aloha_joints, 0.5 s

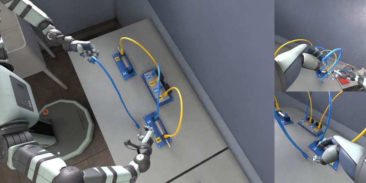R joints 133 42 -10 80 -34 -33 -22, 552 -353 104, -10 48 -87, 97 23 1, 27, tips 13 20 104, 20 60 105, 5 60 105, -8 34 55. L joints 152 24 15 133 -46 31 22, 460 -6 333, 8 -100 -4, -100 -8 0, 8, tips 13 -30 104, 20 -51 105, 5 -50 105, -8 -36 47. Torso joints 659. Base. Camera 452 -400 1009, 17 26 -95, 91 -42 5
[2.646, 0.421, 0.261, 2.327, -0.802, 0.536, 0.389, 0.10, 0.013, -0.030, 0.104, 0.020, -0.051, 0.105, 0.005, -0.050, 0.105, -0.008, -0.036, 0.047, 2.316, 0.724, -0.173, 1.394, -0.590, -0.578, -0.378, 0.34, 0.013, 0.020, 0.104, 0.020, 0.060, 0.105, 0.005, 0.060, 0.105, -0.008, 0.034, 0.055, 0.659, 0.000, 0.000, 0.000]

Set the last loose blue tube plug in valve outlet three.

[2.584, 0.522, 0.197, 2.374, -0.887, 0.485, 0.204, 0.00, 0.015, -0.048, 0.097, 0.018, -0.041, 0.101, 0.004, -0.041, 0.100, -0.008, -0.035, 0.048, 2.114, 0.817, -0.061, 1.178, -0.644, -0.659, -0.376, 0.37, 0.013, 0.018, 0.104, 0.020, 0.060, 0.105, 0.005, 0.061, 0.105, -0.008, 0.034, 0.056, 0.659, 0.000, 0.000, 0.000]
